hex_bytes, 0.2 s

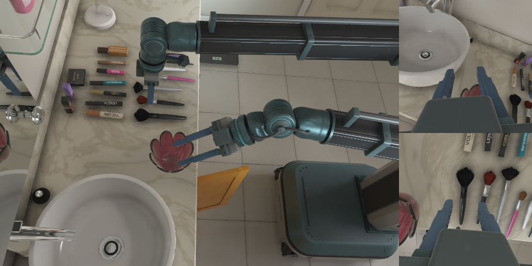R -65 826 548, -7 100 0, -4 0 100, 40. L 27 714 312, -84 53 -14, -33 -29 90, 36. Camera 971, 9 89 45, 100 -10 0

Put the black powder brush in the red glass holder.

7EF7FC8FB8027F180080072C7B68838008008008E3
